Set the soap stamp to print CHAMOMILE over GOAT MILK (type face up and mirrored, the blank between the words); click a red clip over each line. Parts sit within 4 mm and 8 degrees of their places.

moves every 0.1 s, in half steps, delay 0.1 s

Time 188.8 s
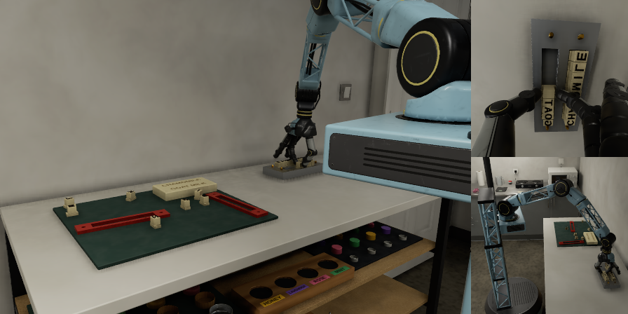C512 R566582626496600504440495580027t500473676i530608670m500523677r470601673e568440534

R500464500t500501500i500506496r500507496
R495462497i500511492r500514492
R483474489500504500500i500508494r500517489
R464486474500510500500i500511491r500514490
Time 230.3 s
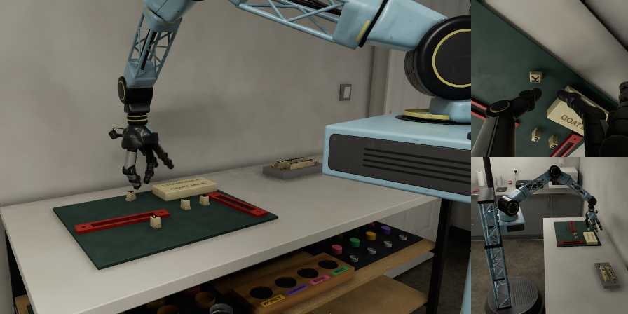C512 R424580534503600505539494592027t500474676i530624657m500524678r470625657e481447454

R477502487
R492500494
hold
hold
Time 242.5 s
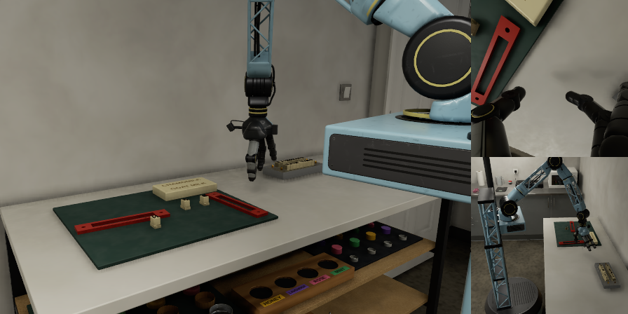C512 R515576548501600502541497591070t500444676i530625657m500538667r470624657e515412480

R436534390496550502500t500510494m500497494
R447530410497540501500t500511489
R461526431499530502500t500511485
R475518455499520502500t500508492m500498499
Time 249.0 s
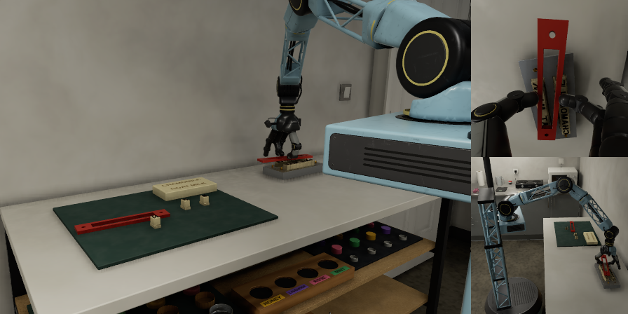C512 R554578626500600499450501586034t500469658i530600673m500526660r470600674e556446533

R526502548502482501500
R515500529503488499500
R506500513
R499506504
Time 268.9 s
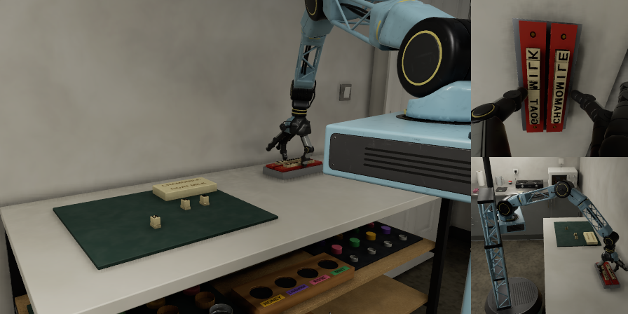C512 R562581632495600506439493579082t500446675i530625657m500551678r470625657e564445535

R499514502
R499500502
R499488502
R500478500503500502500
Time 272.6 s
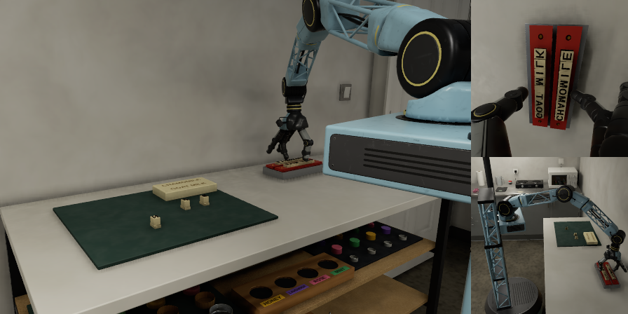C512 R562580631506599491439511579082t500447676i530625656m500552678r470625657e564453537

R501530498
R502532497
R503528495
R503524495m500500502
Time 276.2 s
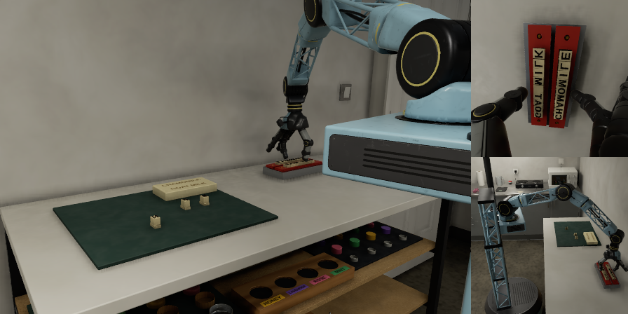C512 R562577631502600498439503579083t500446676i530625656m500552679r470625657e566446535

R500494500
hold
hold
hold
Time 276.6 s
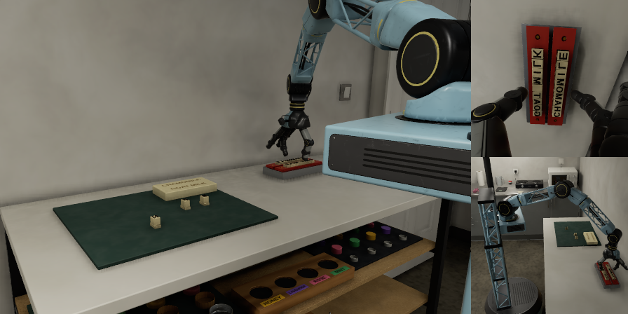C512 R562576631500600500438500579082t500446676i530625656m500551679r470625657e567443535

hold
hold
R502498497491500492500
R504496493483500486500
R501504496486500488500
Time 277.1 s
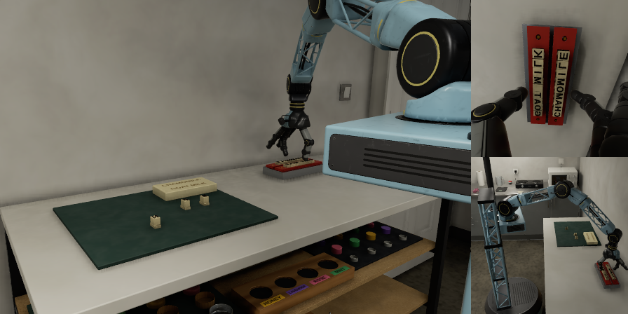C512 R562575630503600496439505579082t500446676i530625656m500551679r470625657e565447536

R502514497
R504518498
R501524498
R497528501
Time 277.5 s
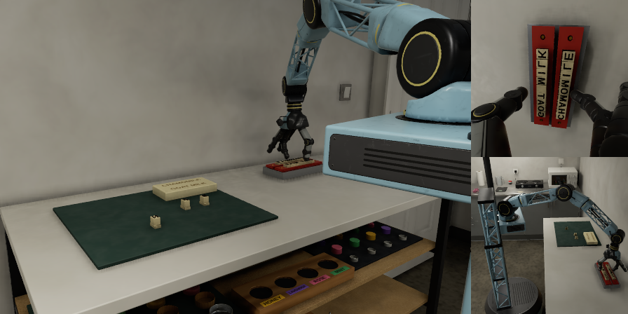C512 R563578630507599492439511579082t500446676i530625656m500551679r470625657e564451537

R500528500
R501532498
R502538497m500503501
Rm500504502
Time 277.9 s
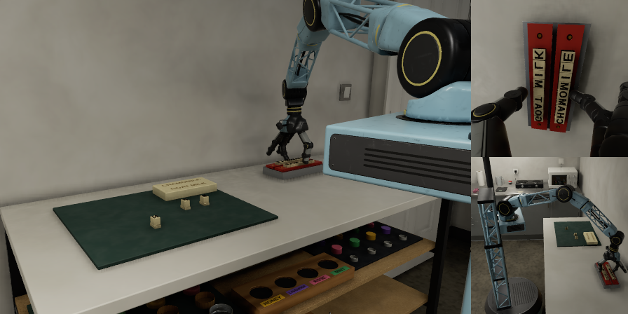C512 R562581631505600494439508579079t500446676i530625656m500548676r470625657e565451537

Rm500506503
R504516493m500507504
R503502495
R502490497m500507504
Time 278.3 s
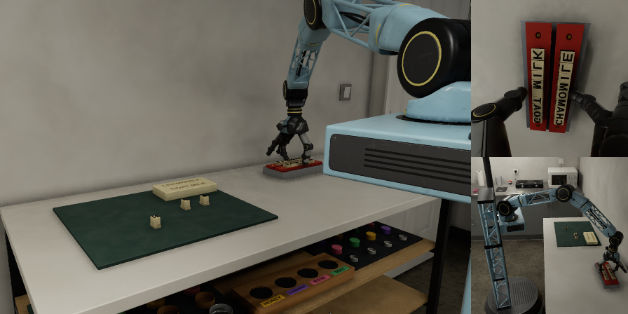C512 R562581630505600495439507579080t500446676i530625656m500549676r470625657e565450537

R501480498495502497500
R498476503505502503500m500505502
R497476505514500512500m500498499
R498486503512500510500m500496498
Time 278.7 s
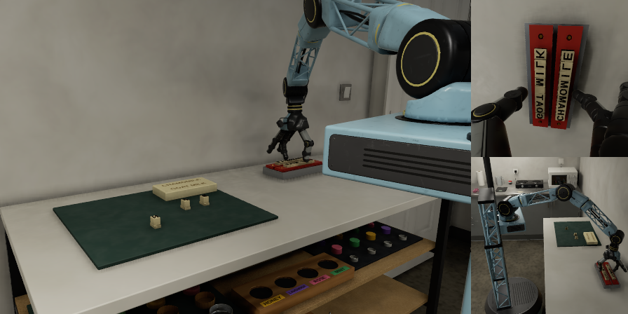C512 R562577631503600496439505579087t500446676i530625656m500556680r470625657e567445535

R500494500505500503500
hold
hold
hold
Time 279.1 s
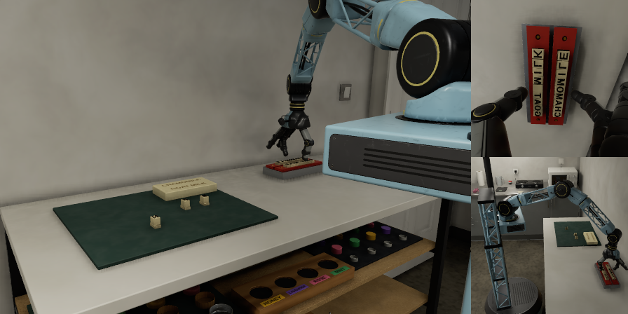C512 R562576631500600500439500579083t500446676i530625656m500552678r470625657e567443535

hold
hold
hold
R502490494t500498500m500502500
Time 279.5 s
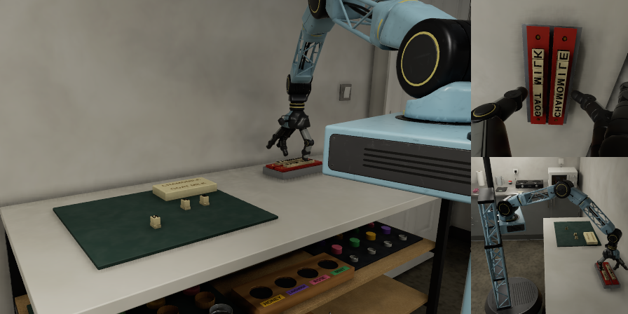C512 R562576631500600500439500579083t500446676i530625656m500552678r470625657e567443535

R504476483t500495500m500505500
R506448466t500491500m500509500
R508428448t500489500m500510500
R511410436t500488500m500511500
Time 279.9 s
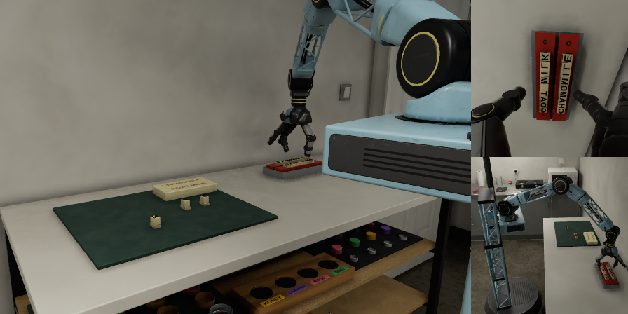C512 R563567624500600501439500579098t500438676i530625656m500560678r470625657e568432529

R514406432t500488500m500511500
R510420444t500488500m500511500
R508442459t500488500m500511500
R504468476t500490500m500511500
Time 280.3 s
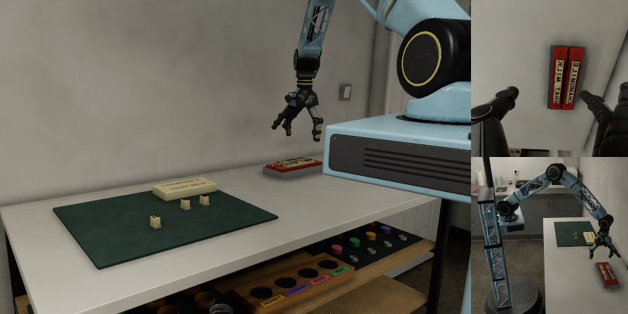C512 R565551613500600501439499579126t500425676i530625656m500574678r470625657e569415518

R502484489t500489500m500511500
Rt500489500m500511500
Rt500490500m500509500
Rt500494500
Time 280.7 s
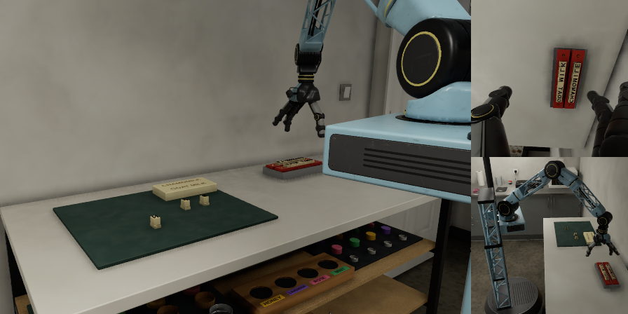C512 R566549611500600500439500579152t500411676i530625656m500589678r470625657e569413517

Rt500496500
hold
hold
hold
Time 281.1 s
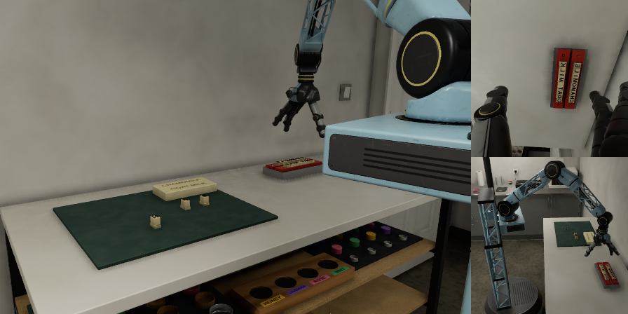C512 R566549611500600500439500579152t500407676i530625656m500591678r470625657e569413517

R501500498
hold
hold
hold
hold
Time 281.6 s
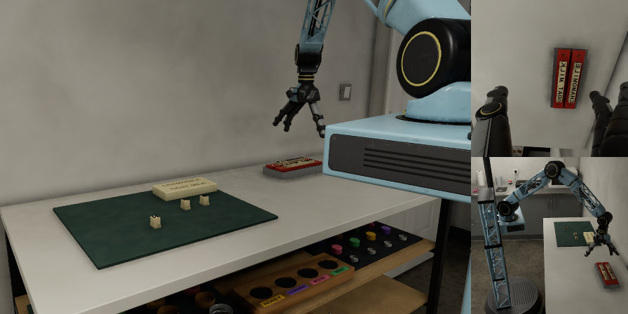C512 R566549611500600500439500579152t500407676i530625656m500591678r470625657e569413517

hold
hold
hold
hold
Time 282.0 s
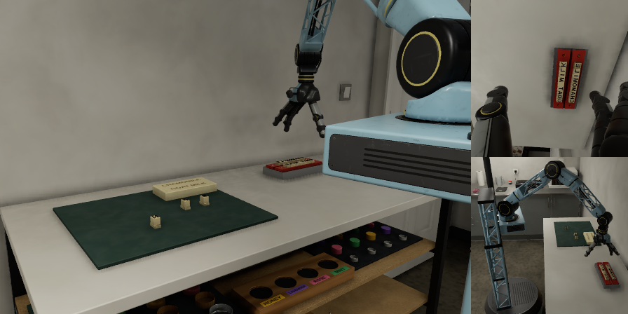C512 R566549611500600500439500579152t500407676i530625656m500591678r470625657e569413517

done
